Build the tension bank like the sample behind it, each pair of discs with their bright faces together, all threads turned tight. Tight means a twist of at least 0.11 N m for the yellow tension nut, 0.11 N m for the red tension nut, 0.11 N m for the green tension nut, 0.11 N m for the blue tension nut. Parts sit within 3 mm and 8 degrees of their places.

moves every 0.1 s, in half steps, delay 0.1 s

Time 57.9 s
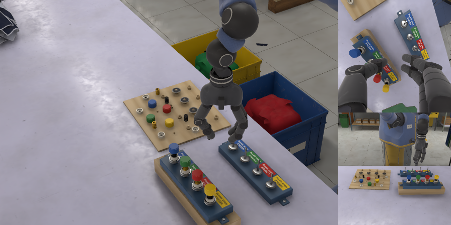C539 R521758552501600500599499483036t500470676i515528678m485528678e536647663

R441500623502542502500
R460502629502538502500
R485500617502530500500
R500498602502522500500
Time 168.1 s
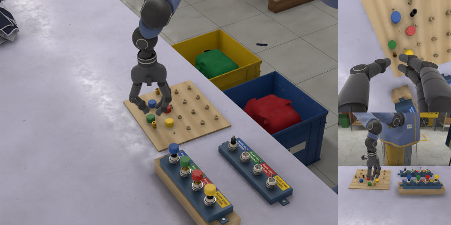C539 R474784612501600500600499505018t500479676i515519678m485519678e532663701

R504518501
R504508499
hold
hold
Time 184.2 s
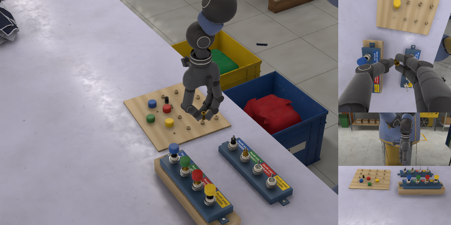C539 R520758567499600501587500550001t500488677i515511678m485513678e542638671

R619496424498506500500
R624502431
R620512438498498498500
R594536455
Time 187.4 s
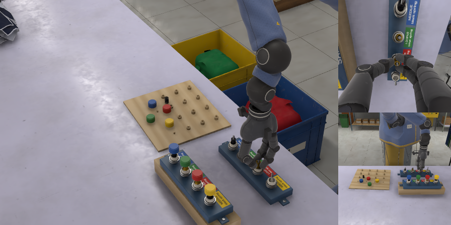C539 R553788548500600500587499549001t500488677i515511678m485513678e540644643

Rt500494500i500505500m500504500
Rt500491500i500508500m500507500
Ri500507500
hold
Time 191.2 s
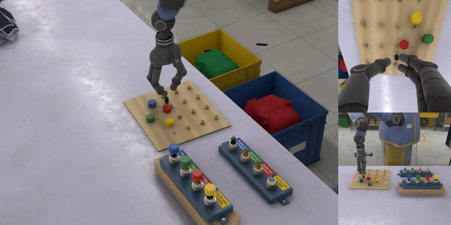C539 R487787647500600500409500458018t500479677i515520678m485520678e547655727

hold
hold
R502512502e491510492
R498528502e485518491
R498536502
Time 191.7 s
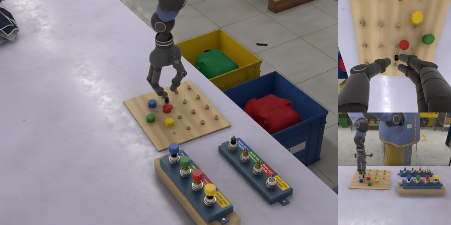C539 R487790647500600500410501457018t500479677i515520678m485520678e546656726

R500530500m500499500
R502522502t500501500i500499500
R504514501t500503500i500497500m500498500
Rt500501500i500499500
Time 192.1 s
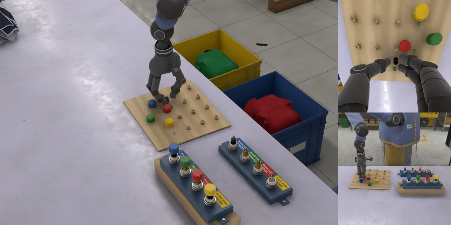C539 R486796647501600500410501457016t500480677i515519678m485519678e544659726

Rt500502500i500498500
Rm500499500
Rt500505500i500495500m500495500
Rt500505500i500495500m500495500
Rt500505500i500495500m500494500
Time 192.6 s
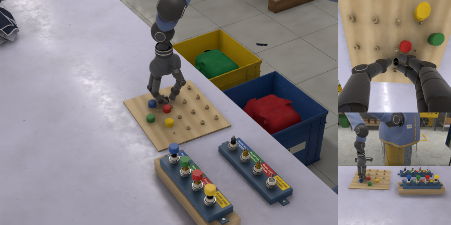C539 R486797647500600500410500457008t500484677i515514678m485515678e543659726

Rt500505500i500494500m500494500
Rt500505500i500495500m500494500
Rt500501500i500498500m500499500
Ri500500499m500499499
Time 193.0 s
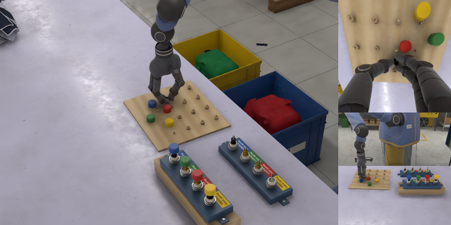C539 R486797647500600500410500457000t500488677i515510679m485511679e543659726

hold
Rt500501499i500501500
hold
hold
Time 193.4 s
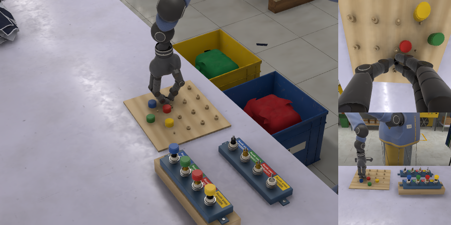C539 R486797647500600500410500457001t500487677i515511678m485511679e543659726

R502490500
R502482500
R502464500
R504444501500496500500
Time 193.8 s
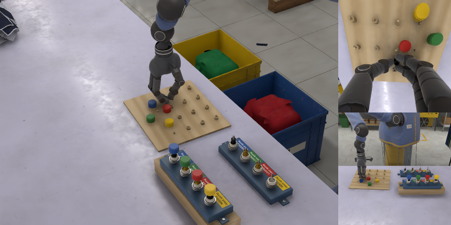C539 R486795647500600500410500457002t500487677i515511678m485511678e544658726

R502410498500486500500
R504382493500474502500e535436489
R506368479500462500500e538426475
R508372461500454500500e532430460
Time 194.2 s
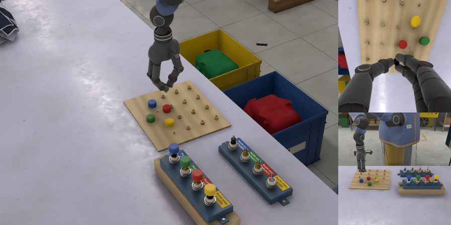C539 R487772644500600500418500442002t500487677i515511678m485511678e552645725

R511404425500442500500e510446437
R517442393498432500500e490460415
R523476374500422498500
R528492367498416500500
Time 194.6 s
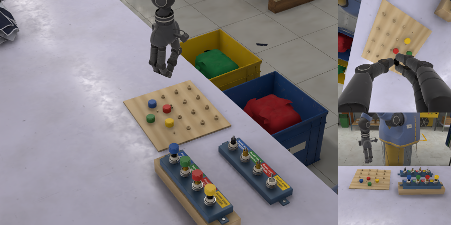C539 R490758624500600501454501411002t500487677i515511678m485511678e554634708

R539496367498412500500e484478395
R548496371498408500500e494474395
R558494373496406501500e485492409
R563496376496406499500e477508422
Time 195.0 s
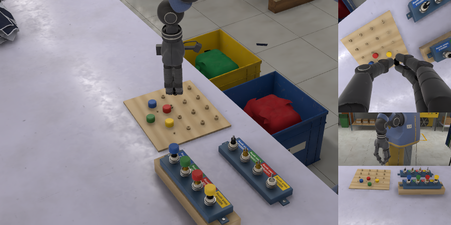C539 R497758599500600502510502401002t500487677i515511678m485511678e552628686

R568496381496406499500e471520431
R574498384496406499500e468528435
R583496388496408499500e476524434
R590496394498408500500e481520431
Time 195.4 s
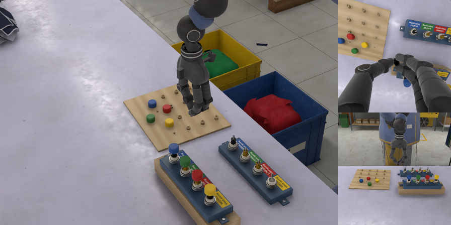C539 R512758574500600501571501429002t500487677i515511678m485511678e548631671

R599494399498410500500e479524433
R602494406498414500500e476530436
R607496411496416499500e476534436
R612498418498420500500e487524432
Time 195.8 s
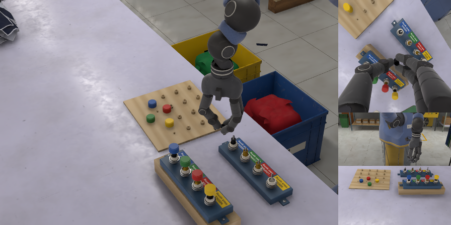C539 R536758550500600501600501494002t500487677i515511678m485511678e545635656

R617502423498426500500e490524429
R614512429498432500500e483536429
R587538450498446498500e479544439
R557562470498462498500e483538450
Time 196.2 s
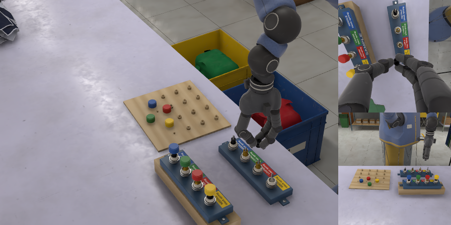C539 R556760537499600501592501538002t500487677i515511678m485511678e544640641

R527564487498480498500
R511550496
R504532503
R504520503
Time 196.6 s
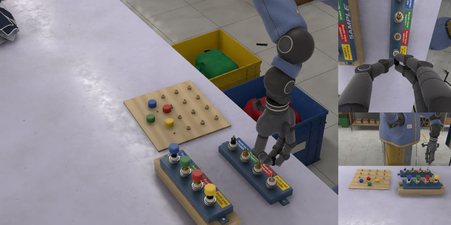C539 R561773534500600501587500550002t500487677i515511678m485511678e542644635

R502512502
R502510500
R502508500
R502504500
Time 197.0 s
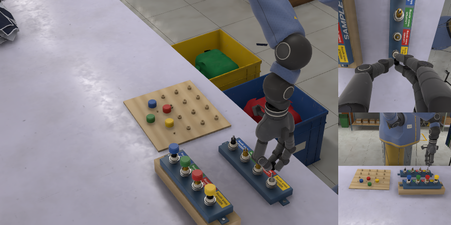C539 R561777534500600500587500550002t500487677i515511678m485511678e541645634

R502502502
R504502503
hold
hold
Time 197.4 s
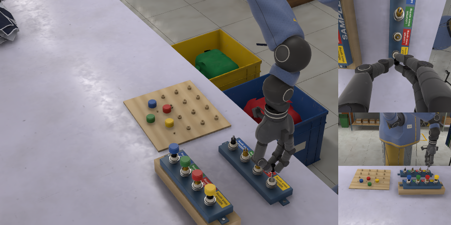C539 R561778534500600500587500550002t500487677i515511678m485511678e541646634

R502496500
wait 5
R504502501
R504506501
R504510503
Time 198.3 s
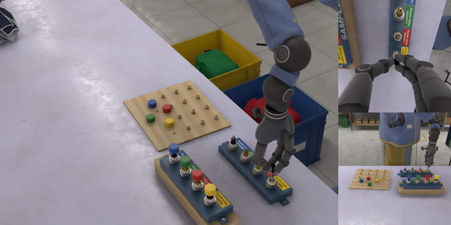C539 R561778534500600500587500550002t500487677i515511678m485511678e541646634

R502510502
R502518500
R504524501
R504528501
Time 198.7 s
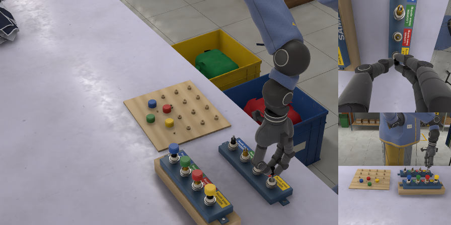C539 R561783534500600500587500550002t500487677i515511678m485511678e540648632

R502526502
R502520502
R504510503
R504502501t500498500i500502500m500501500
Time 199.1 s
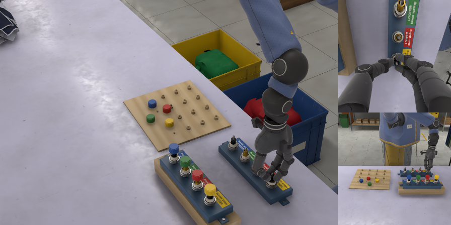C539 R561787534500600500587500550002t500487677i515511678m485511678e539650631

Rt500495500i500506500m500505500
Rt500492500i500508500m500508500
hold
hold
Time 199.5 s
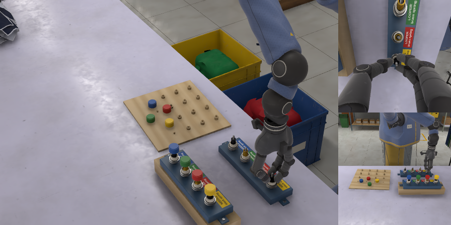C539 R561788534500600500587500550013t500482677i515517678m485516678e539650631

hold
hold
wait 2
R502470500500502500500e498498510
R502438500e504484519
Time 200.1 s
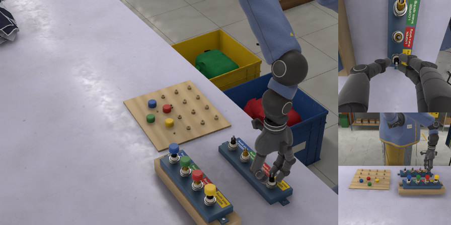C539 R561786534500600500587500549018t500479677i515519678m485519679e539650631

R501408504500502500500e513468529
R495394507500504500500t500496500i500504500m500504500e518460534
R471388515500506500500t500492500i500508500m500508500e515464546
R444400528502506500500e508474555
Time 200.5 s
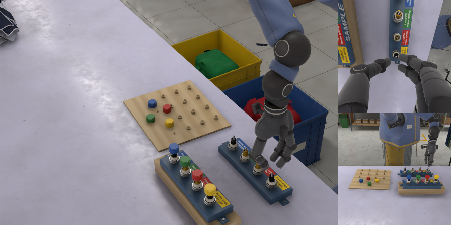C539 R560768535500600499588500547021t500477677i515521678m485521679e543641640

R414440544502506500500
R393478558502506500500
R384500569
R387500576500504502500
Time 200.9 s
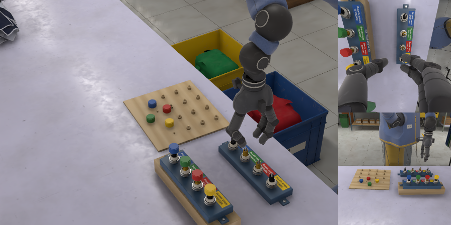C539 R537758546501600500590499543033t500471677i515527679m485527679e540642655

R394500583500502502500e473530572
R401500588502498502500e476532571
R406500596502496502500e482528572
R413500601502496502500e503502570
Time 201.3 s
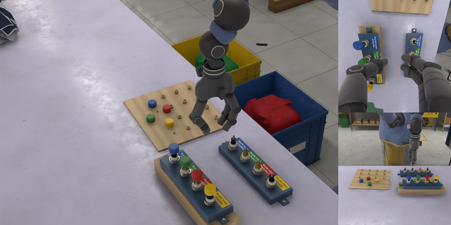C539 R517758561501600499590499544034t500471677i515527679m485527679e535648672

R419500608502494502500e517484569
R427498614502494502500e524476566
R432498619502494502500e516492573
R439500623502494502500
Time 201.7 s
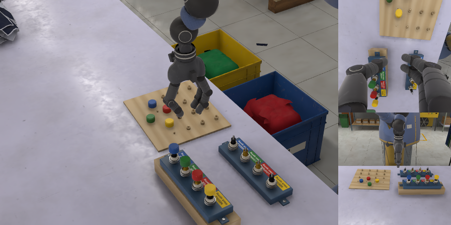C539 R498757587501600499588500547034t500471677i515527679m485527679e539645689

R447508624502494502500
R456520620502492502500e515508570
R470558592504486503500
R484592560504480503500
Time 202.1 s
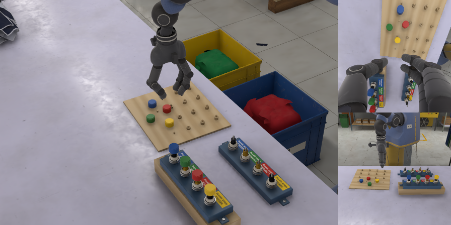C539 R488761609501600499586500551034t500471677i515527679m485527679e541648705

R494608531502480500500
R497596514502482500500
R503570505502486502500
R506548501500492502500
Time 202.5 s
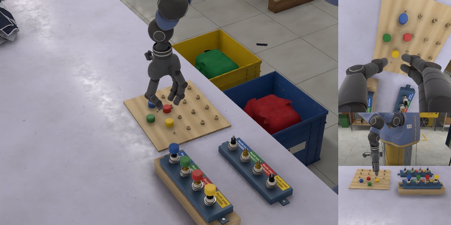C539 R486784615501600501577499564034t500471677i515527679m485527679e536657705

R506528501
R504516503
R502508502
R502502500
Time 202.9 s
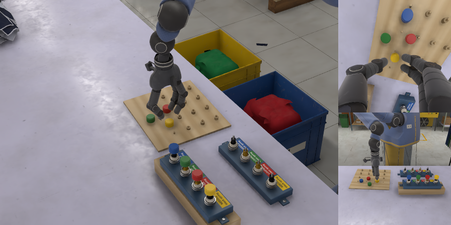C539 R487788615500600500576500564034t500471677i515527679m485527679e534660706

hold
hold
hold
R504512499
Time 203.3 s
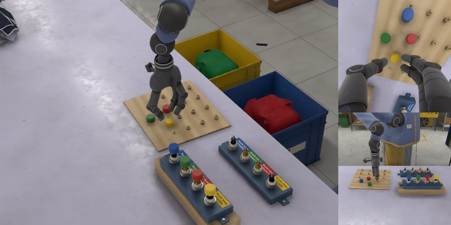C539 R487789615500600500576500564034t500471677i515527679m485527679e534660706

R505528495
R505536497
R504530501
R504522501
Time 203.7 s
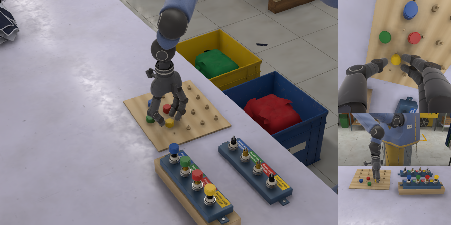C539 R487796614500600500576500564034t500471677i515527679m485527679e532664705

R504514501
hold
hold
Rt500504500i500495500m500495500
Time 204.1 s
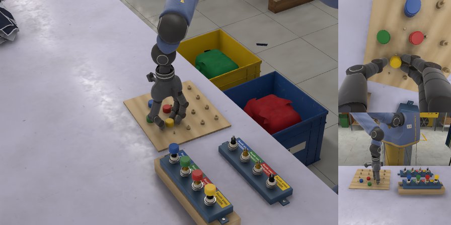C539 R487798614500600500576500564033t500471677i515527678m485527679e531665704

Rt500505500i500494500m500494500
Rt500505500m500494500
Rt500505500i500494500m500494500
Rt500505500i500494500m500494500
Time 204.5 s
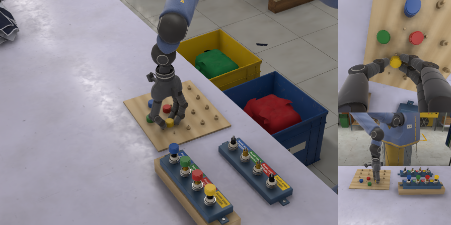C539 R487798614500600500576500564023t500476677i515522678m485521679e531665704

Rt500501500i500494500m500494500
Rt500503499i500497499m500497499
Rt500508497i500495497m500495497
Rt500513495i500493496m500492496
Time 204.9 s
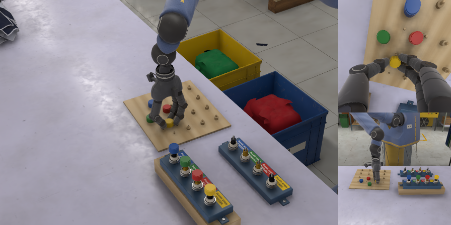C539 R487798614500600500576500564019t500477677i515519678m485519678e531665704

Rt500513495i500492497
Ri500491497m500491497
hold
hold
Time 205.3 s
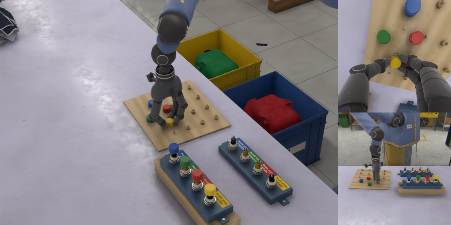C539 R487798614500600500576500564018t500479676i515519678m485518678e531665704

R504490501
R502482502500498500500
R502462502500494500500
R502438500500490500500
R505404497500482500500
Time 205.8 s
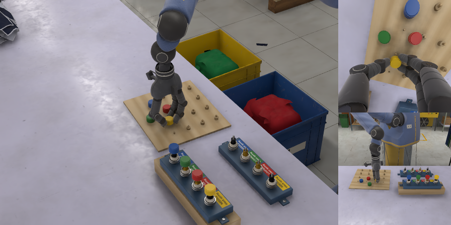C539 R487791614500600500574500567018t500479676i515519678m485518678e534661705

R505376493500472502500
R508362481500462500500
R513364464500454500500
R527402428500440500500
